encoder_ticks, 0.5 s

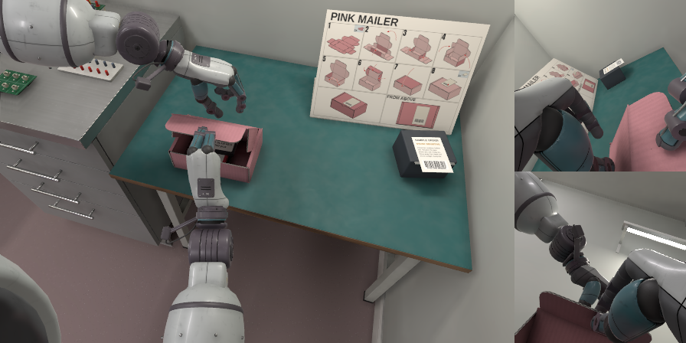R joints -8 13 -8 114 9 25 3, 562 -149 174, 96 24 -16, 17 0 99, 0, tips 22 52 153, 25 69 154, 9 55 79. L joints 89 25 -99 92 87 -26 -10, 667 -174 167, 7 -24 -97, -27 93 -25, 17, tips 22 -32 153, 23 -85 154, 9 -54 93. Torso joints 549. Base. Camera 103 -372 740, 56 12 -82, 21 -98 0
1961,2193,1957,3345,2149,2327,2087,0,22,52,153,25,69,154,9,55,79,3065,2331,923,3096,3033,1757,1934,17,22,-32,153,23,-85,154,9,-54,93,549,0,0,2048

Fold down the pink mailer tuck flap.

1959,2187,1958,3341,2147,2332,2083,0,22,56,152,26,64,153,9,55,79,3055,2329,925,3088,3045,1758,1909,17,21,-31,153,23,-85,155,9,-54,93,549,0,0,2048
